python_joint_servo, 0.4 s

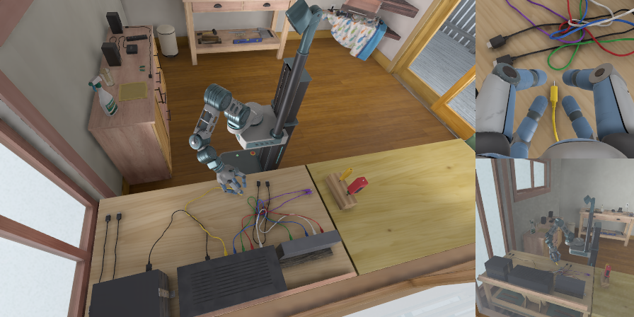R joints -39 -2 31 118 -52 28 60, 251 477 63, -56 43 -71, 83 26 -50, 37, tips 0 -28 158, 28 0 158, 0 28 158, -28 0 158. Torso joints 557. Base. Camera 440 966 1083, -18 -54 -82, -97 22 7
arm.servo_j([-0.678, -0.043, 0.547, 2.068, -0.905, 0.495, 1.055])
arm.gripper.move(0.037)
arm.move_thumb(0.000, -0.028, 0.158)
arm.move_index(0.028, 0.000, 0.158)
arm.move_middle(0.000, 0.028, 0.158)
arm.move_ring(-0.028, 0.000, 0.158)
torso.move(0.557)
base.move(0.000, 0.000, 0.000)

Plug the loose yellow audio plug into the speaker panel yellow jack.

arm.servo_j([-0.776, -0.095, 0.453, 2.100, -0.650, 0.511, 1.104])
arm.move_ring(-0.029, 0.000, 0.157)
base.move(0.000, 0.000, 0.001)
